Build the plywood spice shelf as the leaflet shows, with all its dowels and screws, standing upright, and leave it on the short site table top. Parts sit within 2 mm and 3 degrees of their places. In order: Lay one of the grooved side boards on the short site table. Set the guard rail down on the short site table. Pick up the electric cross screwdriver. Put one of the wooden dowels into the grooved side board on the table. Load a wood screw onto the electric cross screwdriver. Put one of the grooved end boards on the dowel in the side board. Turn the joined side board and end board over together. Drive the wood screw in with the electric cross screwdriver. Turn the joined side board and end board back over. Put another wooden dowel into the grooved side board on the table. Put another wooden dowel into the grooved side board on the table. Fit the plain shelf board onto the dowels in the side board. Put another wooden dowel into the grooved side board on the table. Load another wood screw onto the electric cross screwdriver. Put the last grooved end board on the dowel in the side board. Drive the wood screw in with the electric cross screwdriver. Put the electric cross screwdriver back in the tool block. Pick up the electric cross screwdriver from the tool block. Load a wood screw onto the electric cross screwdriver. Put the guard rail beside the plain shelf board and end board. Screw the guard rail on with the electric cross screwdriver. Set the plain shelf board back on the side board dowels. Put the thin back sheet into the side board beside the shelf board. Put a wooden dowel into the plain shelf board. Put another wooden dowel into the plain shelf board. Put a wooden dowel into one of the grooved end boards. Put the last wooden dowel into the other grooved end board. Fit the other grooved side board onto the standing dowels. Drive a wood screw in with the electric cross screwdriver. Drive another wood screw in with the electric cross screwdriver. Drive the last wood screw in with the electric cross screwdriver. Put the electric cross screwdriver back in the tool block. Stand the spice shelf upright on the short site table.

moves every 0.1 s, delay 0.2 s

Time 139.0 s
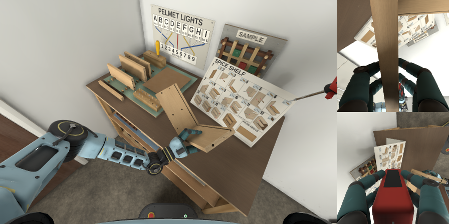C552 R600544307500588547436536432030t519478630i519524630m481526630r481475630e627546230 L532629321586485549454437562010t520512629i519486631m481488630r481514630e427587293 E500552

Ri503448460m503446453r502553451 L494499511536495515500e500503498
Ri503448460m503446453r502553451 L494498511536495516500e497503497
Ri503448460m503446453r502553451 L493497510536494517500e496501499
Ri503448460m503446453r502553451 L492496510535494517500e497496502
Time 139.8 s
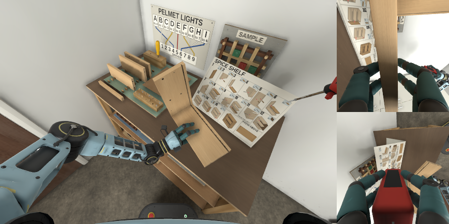C552 R600545307500588547436536432030t519478630i519524630m481526630r481475630e627546230 L528629329587477542483403481010t519512629i519486631m481487630r481514630e427588293 E500552

Ri503448460m503446453r502553451 L493493510533495519500
Ri503448460m503446453r502553451 L492492510532495520500
Ri503448460m503446453r502553451 L493492510531494520500t500467478i500550448
Ri503448460m503446453r502553451 L493491510531494521500
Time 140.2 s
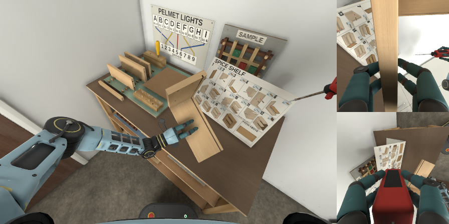C552 R600545307500588547436536432030t519478630i519524630m481526630r481475630e627546230 L526627333590480540506417444010t519512629i519486630m481487630r481514630e425584294 E500552

Ri503448460m503446453r502553451 L493492510531494521500
Ri503448460m503446453r502553451 L493492510530495521500e492485505
Ri503448460m503446453r502553451 L493493510529495521500
Ri503448460m503446453r502553451 L494494509526496520500
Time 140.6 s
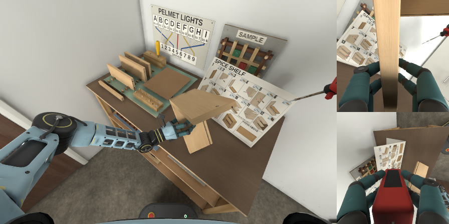C552 R600545307500588547436536432030t519478630i519524630m481526630r481475630e627546230 L524626337591487540526443422010t519513629i519486630m481487630r481513630e421580295 E500552

Ri503448460m503446453r502553451 L495496507522496518500
Ri503448460m503446453r502553451 L496498505517497514500
Ri503448460m503446453r502553451 L496499503513497510500
Ri503448460m503446453r502553451 L497499502
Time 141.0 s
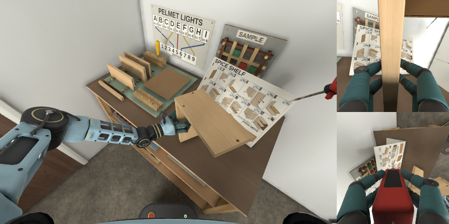C552 R600545307500588547436536432030t519478630i519524630m481526630r481475630e627546230 L522624341590497543542485410010t519513629i519487630m481486630r481513630e418576296 E500552

Ri503448460m503446453r502553451
Ri503448460m503446453r502553451
Ri503448460m503446453r502553451 L499498498
Ri503448460m503446453r502553451
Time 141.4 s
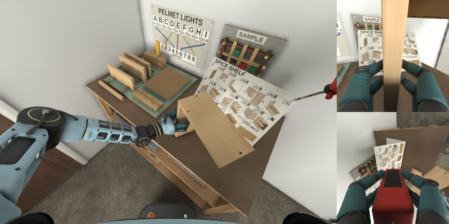C552 R600544307500588547436536432030t519478630i519524630m481526630r481475630e627546230 L521625342589501545545500411010t518514629i519487630m481486630r481513630e417576296 E500552

Ri503448460m503446453r502553451
Ri503448460m503446453r502553451
Ri503448460m503446453r502553451 L499499498498500499500
Ri503448460m503446453r502553451 L499503498496500498500m500549450r500453453
Ri503448460m503446453r502553451 L499507498495500498500
Ri503448460m503446453r502553451 L499508499
Ri503448460m503446453r502553451 L499506499
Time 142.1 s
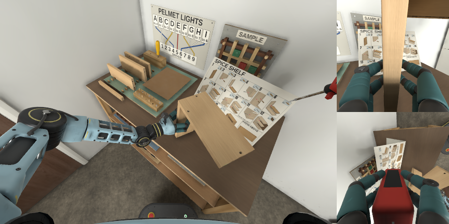C552 R600545307500588547436536432030t519478630i519524630m481526630r481475630e627546230 L521626342589501545545498411010t518514629i519487630m481486630r481513630e417576296 E500552

Ri503448460m503446453r502553451
Ri503448460m503446453r502553451
Ri504448460m503446453r502553451
Ri504448460m503446453r502553451 L498501499
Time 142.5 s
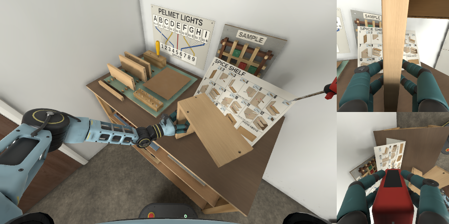C552 R600544307500588547436536432030t519478630i519524630m481526630r481475630e627546230 L522628342589501545545497411010t518514629i519487630m481486630r481513630e419577296 E500552

Ri504448460m503446453r502553451
R497496499501498501500i504448460m503446453r502553451
R493491500503494502500i504448460m503446453r502553451
R487484501506487504500i504448460m503446453r502553451
R481477503510480507500i504448460m503446453r502553451
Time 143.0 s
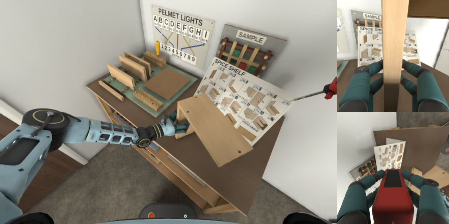C552 R600544307499588547436536432030t519478630i519524630m481526630r481475630e627546231 L522628343589501545545497411010t519514629i519488630m481486630r481513630e419577296 E500552

R477471504513474509500i504448460m503446453r502553451
R475468504514471510500i504448460m503446453r502553451
R473467504514470510500i504448460m503446453r502553451
R473467505515470511500i504448460m503446453r502553451
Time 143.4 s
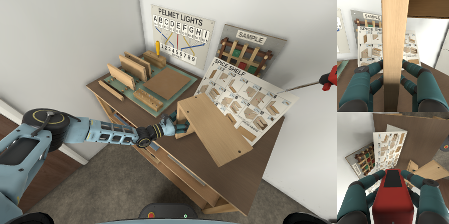C552 R595538308483583554448539424030t519478630i519524630m481526630r481475630e627547231 L522628343589501545545497411010t519514629i519487630m481486630r481513630e419577296 E500552

R473465506515470511500i504448460m503446453r502553451
R475463505516471512500i504448460m503446453r502553451
R476460505516471513500i504448460m503446453r502553451
R477458504516472514500i504448460m503446453r502553451
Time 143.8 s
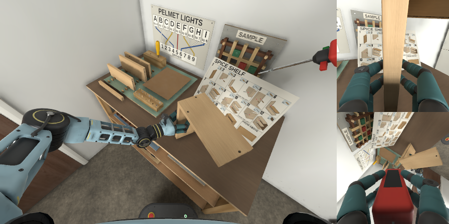C552 R585527310454570555472547416030t519478630i519524630m481526630r481475630e627546234 L522628343589501545545497411010t519514629i519487630m481486630r481513630e419577296 E500552

R479454504517473515500i504448460m503446453r502553451
R480451503517474516500i504448460m503446453r502553451
R482447502518475517500i504448460m503446453r502553451
R483444501518476519500i504448460m503446453r502553451
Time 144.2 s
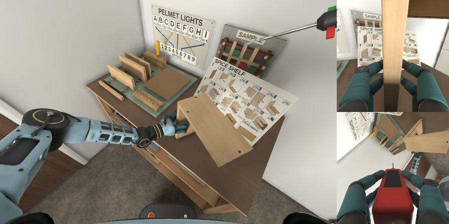C552 R577512312427551545492560420030t519478630i519524630m481526630r481475630e627545242 L521628343589501545545497411010t519514629i519488630m481486630r481513630e419577296 E500552

R485442502518478520500i504448460m503446453r502553451e491490535
R487439503517479522500i504448460m503446453r502553451e489487535
R489437505516481523500i504448460m503446453r502553451e486486537
R492435508515483525500i504448460m503446453r502553451e482489540
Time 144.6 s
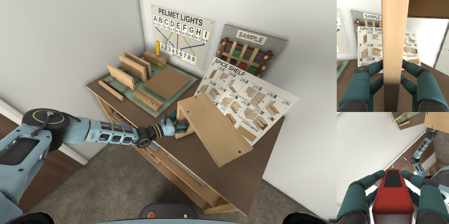C552 R571493313407525529499574433030t519478630i519524630m481526630r481475630e625542254 L522628342589501545545497411010t519514629i519488630m481486630r481513630e419577296 E500552

R495435511514487527500i504448460m503446453r502553451e480489540
R498435514512491529500i504448460m503446453r502553451e479490537
R500436518510495530500i504448460m503446453r502553451e479491531
R502439525507500532500i504448460m503446453r502553451
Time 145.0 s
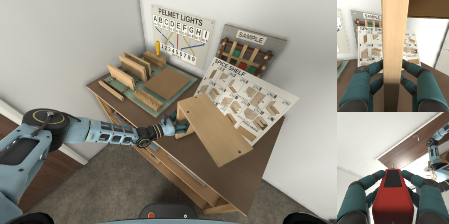C552 R569471315401494509490584447030t519478630i519524630m481526630r481475630e619538267 L522628342589501545545497411010t519514629i519488630m481486630r481513630e419577296 E500552

R501446532503506532500i504448460m503446453r502553451 Lt501466479i499548448m499549449r499453454
R500458540499513530500i504448460m503446453r502553451
R498473546494519526500i504448460m503446453r502553451
R495490550489524521500i504448460m503446453r502553451
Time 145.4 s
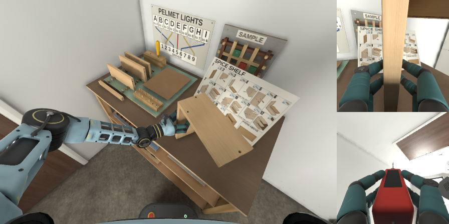C552 R570449323409458505461580455030t519478630i519524630m481526630r481475630e612534277 L522628342589501545545497411010t519514630i519488630m481487630r481513630e419577296 E500552

R490506550486528514500i504448460m503446453r502553451
R485521547483529507500i504448460m503446453r502553451
R482534543481529500500i504448460m503446453r502553451
R480543538480527494500i504448460m503446453r502553451
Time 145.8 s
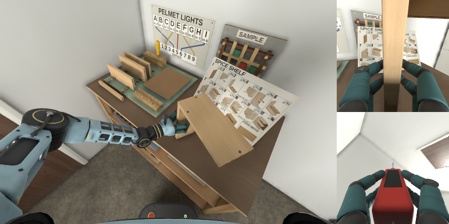C552 R569442340427438531431562461030t519478630i519524630m481526630r481475630e612538278 L522628342589501545545497411010t519514630i519488630m481487630r481513630e419577296 E500552

R479549532479525489500i504448460m503446453r502553451
R479553527478522485500i504448460m503446453r502553451
R479556522477520482500i504448460m503446453r502553451e501463469
R480558518477518480500i504448460m503446453r502553451e496468479
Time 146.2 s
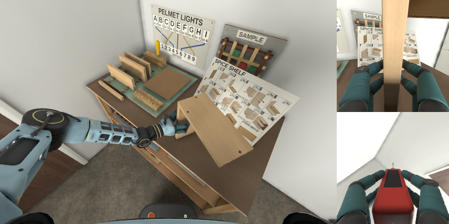C552 R562456356441452565423557472030t519478630i519524630m481526630r481475630e618534268 L522628342589501545545497411010t519514630i519488630m481487630r481513630e419577296 E500552

R480558515476516479500i504448460m503446453r502553451
R479557511476514477500i504448460m503446453r502553451
R477556508475511476500i504448460m503446453r502553451
R476554503475508476500i504448460m503446453r502553451
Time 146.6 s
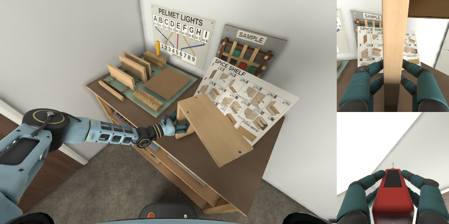C552 R556476364450484585431566471030t519478630i519524630m481526630r481475630e617523260 L522628342589501545545497411010t519514630i519488630m481487630r481513630e419577296 E500552

R475552499475505476500i504448460m503446453r502553451e480476511
R476550495475502476500i504448460m503446453r502553451e477476512
R476548492474500476500i504448460m503446453r502553451
R477546490474498476500i504448460m503446453r502553451
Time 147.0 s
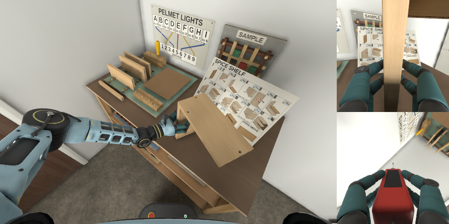C552 R549494366459518589445573460030t519478630i519524630m481526630r481475630e613516262 L522628342589501545545497411010t519514630i519488630m481487630r481513630e419577296 E500552

R477543488474496477500i504448460m503446453r502553451
R479540486474494478500i504448460m503446453r502553451
R480536484473492479500i504448460m503446453r502553451
R481533481473490480500i504448460m503446453r502553451
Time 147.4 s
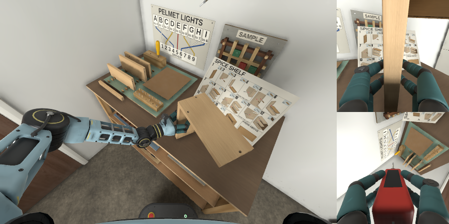C552 R542512364470554578466570438030t519478630i519524630m481526630r481475630e604508267 L522628342589501545545497411010t519514630i519488630m481487630r481513630e419577296 E500552

R481529479473488482500i504448460m503446453r502553451
R483525477473486484500i504448460m503446453r502553451
R484523476473485485500i504448460m503446453r502553451 Lm499548448r499453454
R485522476472484486500i504448460m503446453r502553451e462498522
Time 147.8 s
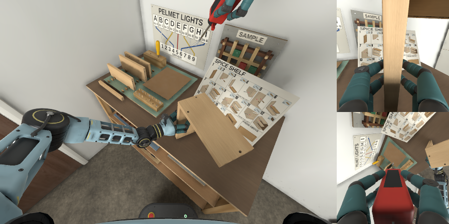C552 R535527357482585550492549413030t519478630i519524630m481526630r481475630e593504275 L522628342589501545545497411010t519514630i519488630m481487630r481513630e419577296 E500552

R485524477474485487500i504448460m503446453r502553451e462500521
R486526480477487488500i504448460m503446453r502553451e467504519
R489528484482490491500i504448460m503446453r502553451e477508517
R494525490489494494500i504448460m503446453r502553451
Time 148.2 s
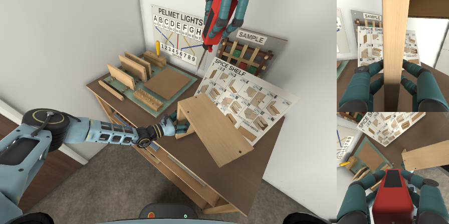C552 R530536348492598517516518403030t519478630i519524630m481526630r481475630e581504282 L522628342589501545545497411010t519514630i519488630m481487630r481513630e419577296 E500552

R498518495i504448460m503446453r502553451
R500510497i504448460m503446453r502553451
Ri504448460m503446453r502553451
Ri504448460m503446453r502553451
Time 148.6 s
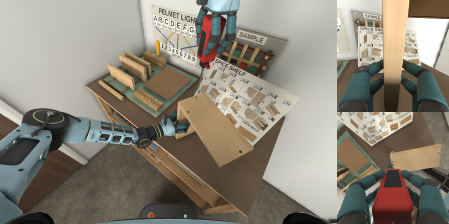C552 R528545344500600500525500403030t519478630i519524630m481526630r481475630e576506286 L522628342589501545545497411010t519514630i519488630m481487630r481513630e419577295 E500552

Ri504448460m503446453r502553451
R499498499i504448460m503446453r502553451
Ri504448460m503446453r502553451
Ri504448460m503446453r502553451
R498498498i504448460m503446453r502553451
Ri504448460m503446453r502553451
Ri504448460m503446453r502553451
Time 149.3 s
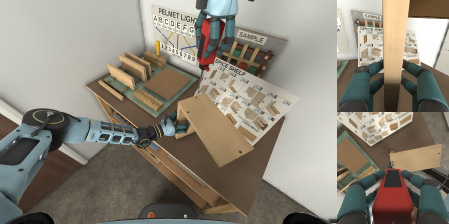C552 R528546344500600500525500403030t519478630i519524630m481526630r481475630e576506286 L522628342589501545545497411010t519514630i519488630m481487630r481513630e419577295 E500552

Ri504448460m503446453r502553451
Ri504448460m503446453r502553451
R499499499i504448460m503446453r502553451
Ri504448460m503446453r502553451
R499500499i504448460m503446453r502553451
R499502499i504448460m503446453r502553451
R500505500i504448460m503446453r502553451
R500507500i504448460m503446453r502553451
